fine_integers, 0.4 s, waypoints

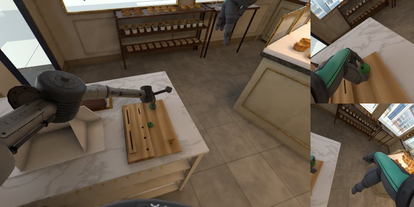R 589 -154 440, 0 0 -100, 100 0 0, 96, tips 15 -12 123, 21 106 124, 4 106 125, -13 107 122, -28 104 102. L 621 89 21, 6 -15 -99, -94 -34 0, 23, tips 15 -20 124, 15 -72 125, 6 -44 72, -10 -40 64, -21 -39 58. Base. Camera 81 9 627, 67 8 -74, 12 -99 0
58855,-15362,44044,22196,22221,35,9600,1494,-1204,12306,2110,10564,12424,395,10632,12533,-1254,10668,12163,-2815,10435,10223,62108,8876,2143,24892,-17506,2067,2318,1504,-1957,12431,1499,-7174,12519,620,-4375,7215,-964,-3997,6433,-2144,-3904,5820,0,0,0

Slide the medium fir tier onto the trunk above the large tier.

58846,-15353,44051,22196,22221,34,9600,1492,-1201,12307,2112,10562,12425,393,10631,12533,-1256,10666,12164,-2816,10434,10224,61974,9627,7165,24891,-17508,2067,762,1512,-2556,12372,1504,-6588,12469,620,-4374,6925,-964,-4045,6192,-2087,-3953,5607,11,-9,-1
